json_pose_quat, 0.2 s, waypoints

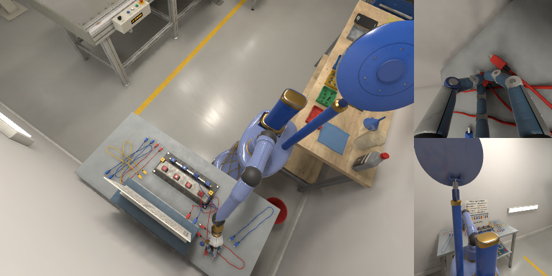R 750 87 17, 64 36 -67, -59 -33 -74, 5, tips 0 -7 144, 12 4 146, -12 3 146. Base. Camera 660 -134 1315, -35 -15 -92, -54 84 7
{"arm": {"position": [0.750, 0.087, 0.017], "rotation": [0.348, -0.790, 0.462, -0.204], "gripper": 0.005, "thumb": [0.000, -0.007, 0.144], "index": [0.012, 0.004, 0.146], "middle": [-0.012, 0.003, 0.146]}, "base": [0.000, 0.000, 0.000]}

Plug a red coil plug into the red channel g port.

{"arm": {"position": [0.747, 0.085, 0.041], "gripper": 0.013, "thumb": [0.000, 0.008, 0.135], "index": [-0.014, -0.008, 0.128], "middle": [0.016, -0.009, 0.127]}}
